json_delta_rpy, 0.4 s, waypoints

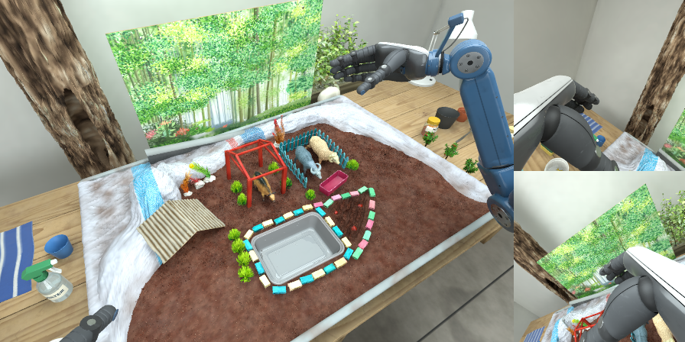R 470 -596 418, 81 47 -34, 49 -87 -2, 136, tips 21 -15 175, 30 148 177, 6 149 178, -18 150 173, -40 147 146. L 808 140 406, 38 -79 -48, -92 -27 -29, 136, tips 21 15 175, 30 -148 177, 6 -149 178, -18 -150 173, -40 -147 146. Camera 496 172 763, 23 -68 -70, -96 -29 -3

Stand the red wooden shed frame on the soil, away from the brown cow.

{"right": {"position": {"x": 7.6, "y": 2.1, "z": -5.6}, "rotation": {"roll": -1.7, "pitch": 0.4, "yaw": 0.0}, "thumb": {"thumb_x": 0.0, "thumb_y": 2.0, "thumb_z": 1.0}, "index": {"index_x": 0.0, "index_y": -2.0, "index_z": 1.0}, "middle": {"middle_x": 0.0, "middle_y": -2.0, "middle_z": 0.0}, "ring": {"ring_x": 0.0, "ring_y": -2.0, "ring_z": 0.0}, "little": {"little_x": 0.0, "little_y": -1.0, "little_z": 1.0}}, "left": {"position": {"x": 0.2, "y": -0.1, "z": 1.2}, "rotation": {"roll": -0.1, "pitch": -0.1, "yaw": 0.0}}}
